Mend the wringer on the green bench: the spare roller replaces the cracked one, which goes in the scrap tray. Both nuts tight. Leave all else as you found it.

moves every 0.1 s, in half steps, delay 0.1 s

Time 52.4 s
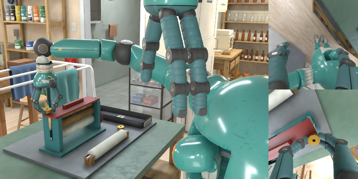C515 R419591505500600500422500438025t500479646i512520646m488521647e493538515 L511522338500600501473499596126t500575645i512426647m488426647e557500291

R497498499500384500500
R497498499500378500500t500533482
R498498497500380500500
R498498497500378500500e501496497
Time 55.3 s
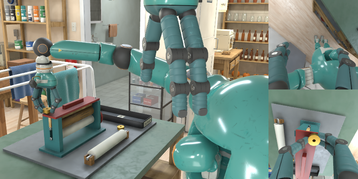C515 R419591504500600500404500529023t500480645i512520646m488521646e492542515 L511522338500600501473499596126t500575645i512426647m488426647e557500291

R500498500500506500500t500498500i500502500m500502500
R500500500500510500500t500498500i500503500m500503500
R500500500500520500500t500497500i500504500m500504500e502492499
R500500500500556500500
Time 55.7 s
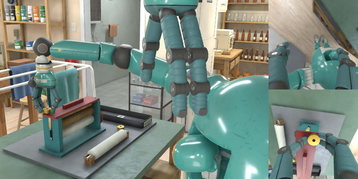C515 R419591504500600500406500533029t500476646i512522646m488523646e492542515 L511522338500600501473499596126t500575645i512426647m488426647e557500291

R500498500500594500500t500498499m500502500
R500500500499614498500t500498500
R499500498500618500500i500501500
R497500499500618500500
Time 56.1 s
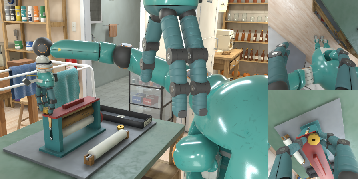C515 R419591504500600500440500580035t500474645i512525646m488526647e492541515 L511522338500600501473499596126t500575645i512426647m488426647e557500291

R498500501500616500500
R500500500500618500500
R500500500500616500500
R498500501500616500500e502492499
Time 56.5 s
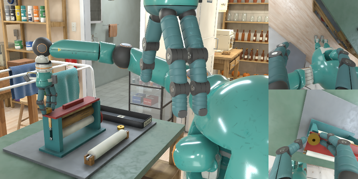C515 R419591504500600500523500597036t500473646i512526646m488526647e492541515 L511522338500600501473499596126t500575645i512426647m488426647e557500291

R498500501500618500500
R498500501500618500500
R501498502500616500500
R501500502500616500500
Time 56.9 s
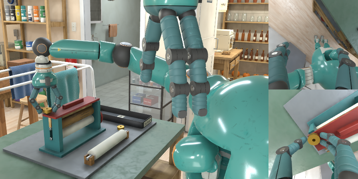C515 R418591504500600500589500545036t500473646i512526646m488526647e492540515 L511522338500600501473499596126t500575645i512426647m488426647e557500291

R501500502500618500500
R498500501500618500500
R500500500500618500500
R500500500500616500500e502492499
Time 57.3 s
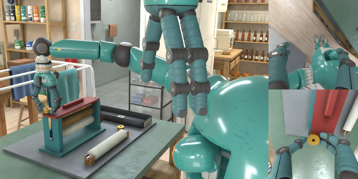C515 R419591505500600500592500461036t500473646i512526646m488526647e492540515 L511522338500600501473499596126t500575645i512426647m488426647e557500291

R501500502500618500500
R501498502498618501500
R503498501497616499500
R502500499499616498500
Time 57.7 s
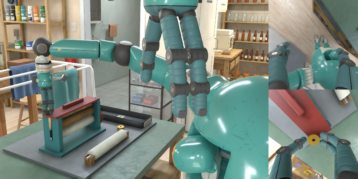C515 R419591505500600500530501405036t500473646i512526646m488526647e493538515 L511522338500600501473499596126t500575645i512426647m488426647e556500291

R502502499499620498500
R500500500500618500500
R500500500500610500500
R502500499500570500500
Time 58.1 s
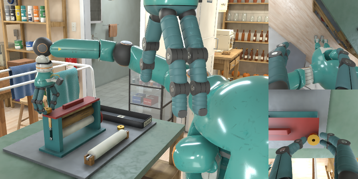C515 R419591505500600500447500415036t500473646i512526646m488526647e493538515 L511522338500600501473499596126t500575645i512426647m488426647e556500291

R502500499500526500500
R500500500500504500500
hold
Rt500504500i500496500m500496500
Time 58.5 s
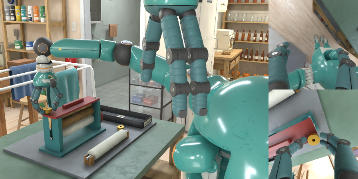C515 R419591505500600500424500435036t500473646i512526646m488526647e493538515 L511522338500600501473499596126t500575645i512426647m488426647e556500291

Rt500505500i500495500m500495500
R500500500500498500500t500505500
Rt500502500i500495500m500495500
R500500500500496500500t500500499i500495500m500498500e501490497
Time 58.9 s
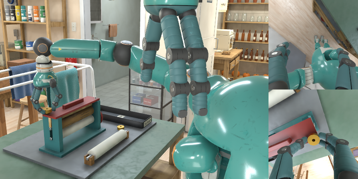C515 R419591505500600500424500435029t500476646i512522647m488522647e493538515 L511522338500600501473499596126t500575645i512426647m488426647e556500291

Rt500508498i500496499m500495499e501490497
R500500500500488500500t500521492i500487495m500486495
R500502500500448500500t500532484i500478490m500477490
R498500501500404500500t500533482i500475489m500474489
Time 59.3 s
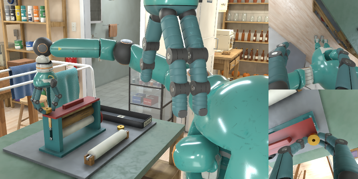C515 R419591505500600500430500428025t500479645i512520646m488520646e493537515 L511522338500600501473499596126t500575645i512426647m488426647e557500291

R497498499500384500500t500533483i500475489m500474489
R497498499500380500500
R499498498501380502500
R499498498501378502500
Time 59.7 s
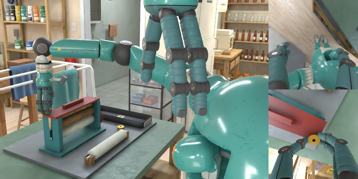C515 R419591505500600500507500400023t500480645i512520646m488520646e492538514 L511522338500600501473499596126t500575645i512426647m488426647e557500291

R499498498500380500500
R499498498500380500500
R499498498500378500500
R501498497501378502500
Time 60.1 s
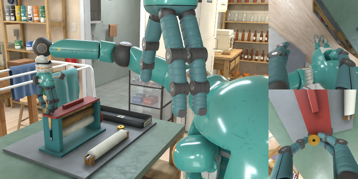C515 R418591505500600500582500443023t500480645i512520646m488520646e492539515 L510522338500600501473499596126t500575645i512426647m488426647e557500291

R501498497501380502500
R501498497500380500500e499496498
R501498497500380500500
R501498497501380502500
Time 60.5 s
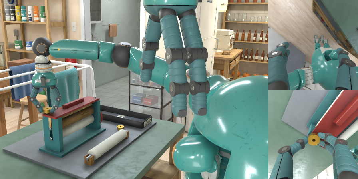C515 R418591505500600500596500528023t500480645i512520646m488520646e492540514 L510522338500600501473499596126t500575645i512426647m488426647e557500291

R502498499501380502500
R502498499500378500500
R502498499500378500500
R502498499498380501500
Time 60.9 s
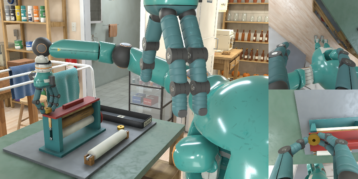C515 R419591504500600500538500592023t500480645i512520646m488520646e492540514 L511522338500600501473499596126t500575645i512426647m488426647e557500291

R503498501498380501500
R503498501500378500500
R501498502501378502500e504498503
R501498502500378500500
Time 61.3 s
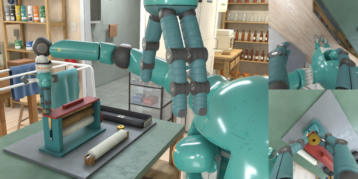C515 R419591504500600500452500588023t500480645i512520646m488520646e492541515 L511522338500600501473499596126t500575645i512426647m488426647e557500291

R501498502500380500500
R501498502500388500500
R500498500500430500500
hold
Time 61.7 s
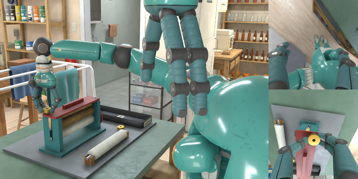C515 R419591505500600500403500525023t500480645i512520646m488520646e493541515 L511522338500600501473499596126t500575645i512426647m488426647e557500291

R500498500500496500500
hold
Rt500525489i500480492m500480492
Rt500509497i500493498m500493498
R498498501499502498500t500499500i500501500m500501500
R500500500499504498500t500498500i500502500m500502500
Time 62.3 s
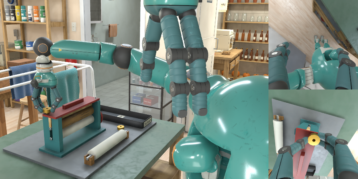C515 R419591505500600501402500521024t500479645i512520646m488520646e493541515 L511522338500600501473499596126t500575645i512426647m488426647e557500291

R500500500500514500500t500498500i500503500m500503500
R500500500500554500500t500498500i500504500m500503500
R500500500500594500500t500498500m500503500e502492499
R499500498500614500500t500498499
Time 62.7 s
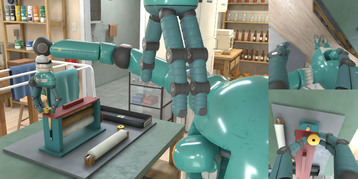C515 R419591505500600500407500538031t500476645i512523646m488523646e492541515 L511522338500600501473499596126t500575645i512426647m488426647e557500291

R499500498500620500500t500499500
R500502500500622500500t500499500i500501500m500501500
R498500501500622500500t500499501i500501500m500501500
R498500501500620500500
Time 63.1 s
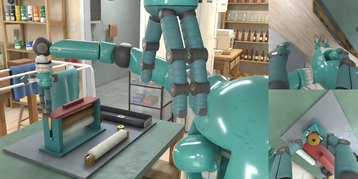C515 R419591504500600500469500595034t500474645i512525646m488525646e492540515 L511522338500600501473499596126t500575645i512426647m488426647e557500291

R497500499500622500500t500499500
R500500500500622500500t500499500
R500500500500620500500e502492499
R498500501500620500500
